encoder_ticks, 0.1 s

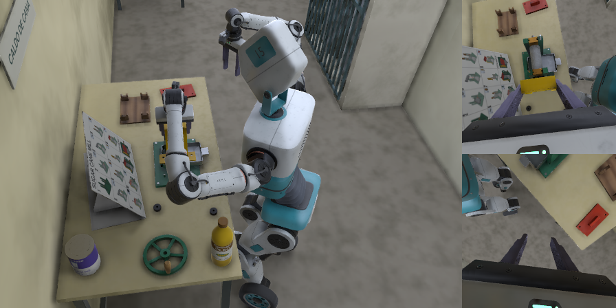R joints 141 65 -109 108 -61 110 -24, 360 -330 1085, 0 0 -100, 93 -36 0, 62. L joints 130 54 -91 110 -57 88 2, 397 160 1119, 19 -33 -93, -86 -51 0, 82. Torso joints 293. Base. Camera -179 1175 2251, 22 -64 -73, -93 -37 4
3657,2785,811,3272,1358,3300,1770,62,3527,2664,1010,3301,1402,3049,2074,82,293,0,0,2048

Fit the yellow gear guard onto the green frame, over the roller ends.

3657,2785,811,3272,1358,3300,1770,62,3490,2695,984,3357,1360,3000,2073,78,293,0,0,2048
